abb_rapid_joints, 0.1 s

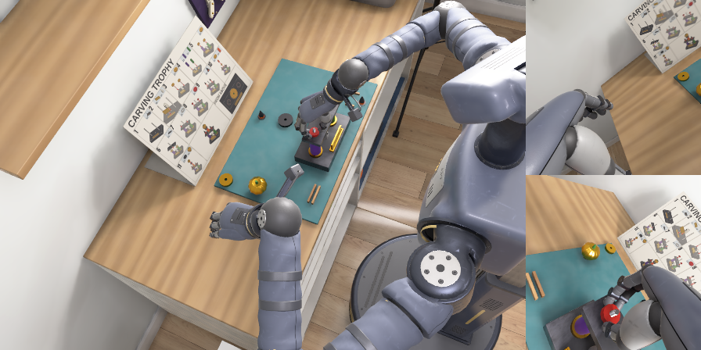R joints 44 55 -59 125 47 -63 31, 462 -147 956, 0 2 -100, 83 56 1, 17, tips 11 31 123, 23 63 125, 6 64 125, -10 43 56, -22 42 51. L joints 80 66 -57 133 70 -94 61, 449 241 1162, 0 0 -100, -100 0 0, 96, tips 15 12 123, 21 -106 124, 4 -106 125, -13 -107 122, -28 -104 102. Torso joints 761. Base. Camera 152 502 2114, 30 -36 -88, -90 -41 -13
T_ROB_R: MoveAbsJ [43.9,54.6,-58.6,124.6,47.4,-63.1,30.7], vmax, fine, tool0;
T_ROB_R: g_MoveTo 17.3;
T_ROB_R: Set_thumb [10.8,30.8,123.4];
T_ROB_R: Set_index [23.5,62.8,124.9];
T_ROB_R: Set_middle [6.3,63.6,124.8];
T_ROB_R: Set_ring [-10.1,43.1,55.9];
T_ROB_R: Set_little [-21.7,41.6,50.9];
T_ROB_L: MoveAbsJ [79.9,65.7,-56.8,132.9,69.8,-93.7,61.0], vmax, fine, tool0;
T_ROB_L: g_MoveTo 96.0;
T_ROB_L: Set_thumb [15.1,12.0,123.1];
T_ROB_L: Set_index [21.1,-105.7,124.2];
T_ROB_L: Set_middle [4.0,-106.2,125.3];
T_ROB_L: Set_ring [-12.5,-106.9,121.6];
T_ROB_L: Set_little [-28.1,-104.4,102.2];
Set_torso [760.9];
Set_base [0.0,0.0,0.0];

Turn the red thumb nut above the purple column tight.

T_ROB_R: MoveAbsJ [43.5,53.6,-58.6,126.3,42.2,-67.1,39.1], vmax, fine, tool0;
T_ROB_R: g_MoveTo 2.2;
T_ROB_R: Set_thumb [21.6,70.7,102.4];
T_ROB_R: Set_index [20.9,42.6,117.0];
T_ROB_R: Set_middle [5.3,44.3,115.6];
T_ROB_R: Set_ring [-10.3,43.4,55.7];
T_ROB_R: Set_little [-21.1,40.9,51.5];
T_ROB_L: MoveAbsJ [80.0,65.7,-56.8,132.9,69.9,-93.8,61.0], vmax, fine, tool0;
